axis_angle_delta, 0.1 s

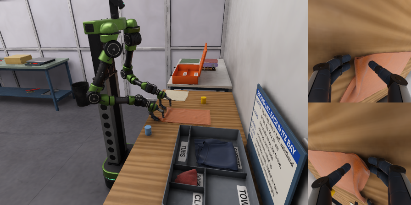R 373 -115 30, 46 16 -87, -89 6 -46, 41, tips 0 -30 145, 12 28 147, -12 29 146. L 397 109 30, 46 -6 -89, 89 8 45, 41, tips 0 30 145, 12 -28 146, -12 -29 146. Base. Camera 684 -1526 849, -22 88 -42, 97 22 -5

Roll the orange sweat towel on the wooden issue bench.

right position: -0.3 -0.1 0.1; rotation: -0.22 0.97 -0.14 3.3; gripper: 4.0; thumb: 0.0 0.0 0.0; index: 0.0 0.0 0.0; middle: 0.0 0.0 0.0
left position: -0.3 0.1 0.2; rotation: 0.10 0.98 0.17 3.1; gripper: 4.0; thumb: 0.0 0.0 0.0; index: 0.0 -0.1 0.0; middle: 0.0 0.1 0.0
base: 0.0 0.0 0.0
